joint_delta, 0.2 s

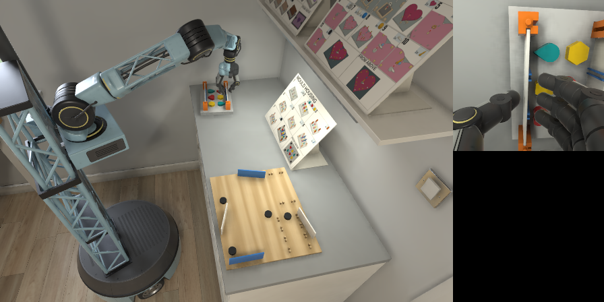R joints 17 67 52 74 -49 65 -109, 849 155 92, -7 4 -100, -84 54 8, 22, tips 0 -24 176, 30 22 178, 0 22 178, -30 21 178. Torso joints 599. Camera 50 -967 966, 41 57 -71, 82 -57 1

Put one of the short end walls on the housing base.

R541471501540512488552500t500501500i500500500m500500500r500500500 T499
